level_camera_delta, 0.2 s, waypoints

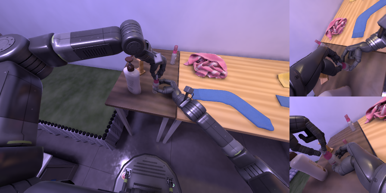R 59 408 363, -89 26 38, 40 -1 92, 29, tips 15 22 124, 26 66 126, 7 66 126, -10 43 56, -22 42 51. L 50 332 361, 0 100 -1, -80 -1 -60, 6, tips 16 -35 124, 24 -56 126, 7 -55 125, -10 -40 59, -21 -40 53. Base. Camera 460, -2 81 58, 100 3 0

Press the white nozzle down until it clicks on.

R500501501500500500486t502532489i496482494m499487495r500500500l501500500 L500491500500500500494t501493498i499504499m500502498r500499498l500499498 B500500500
